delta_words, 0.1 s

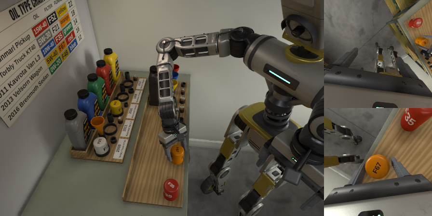R 65 757 512, 21 94 -27, -79 0 -61, 73. L 277 458 232, 0 100 0, -50 0 86, 110. Base. Camera 812, 0 69 72, 100 0 0

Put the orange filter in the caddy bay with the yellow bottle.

R close 40 B500500500
